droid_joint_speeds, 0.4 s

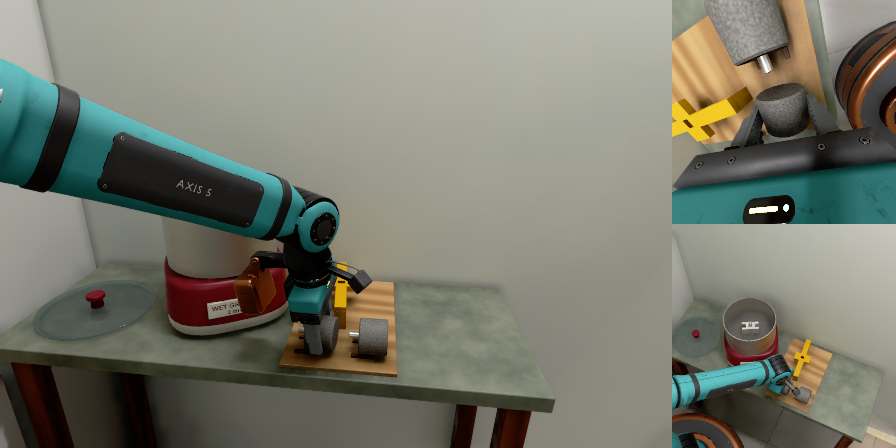R joints 27 -12 129 3 51 -121, 486 -211 41, 20 -6 -98, -98 -5 -19, 59. Camera -68 -393 460, 90 26 -35, 28 -96 1

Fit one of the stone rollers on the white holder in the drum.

[-0.04, -0.09, -0.28, -0.03, 0.39, -0.10, 0.54]
